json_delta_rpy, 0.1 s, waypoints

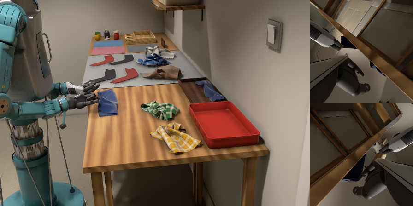R 349 -105 57, 91 -37 16, 38 93 0, 14, tips 15 26 124, 16 67 125, 7 44 74. L 347 107 61, 90 41 15, -41 91 0, 15, tips 15 -26 125, 15 -68 126, 6 -43 74. Base. Camera 339 -1583 603, 17 92 -37, 98 -19 -3

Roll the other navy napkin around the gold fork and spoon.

{"right": {"position": {"x": -1.4, "y": 0.0, "z": 0.4}, "rotation": {"roll": 0.0, "pitch": -0.1, "yaw": 0.0}, "thumb": {"thumb_x": 0.2, "thumb_y": -0.1, "thumb_z": -0.4}, "index": {"index_x": -0.1, "index_y": 0.0, "index_z": 0.0}, "middle": {"middle_x": -0.9, "middle_y": 0.1, "middle_z": -0.3}}, "left": {"position": {"x": -0.9, "y": 0.0, "z": 0.1}, "rotation": {"roll": 0.0, "pitch": -0.1, "yaw": 0.0}, "thumb": {"thumb_x": 0.0, "thumb_y": -0.1, "thumb_z": 0.0}, "index": {"index_x": -0.6, "index_y": -0.1, "index_z": -0.4}, "middle": {"middle_x": -0.1, "middle_y": 0.0, "middle_z": 0.5}}, "base": {"forward": -62.6, "left": 0.0, "turn_left": 0.0}}
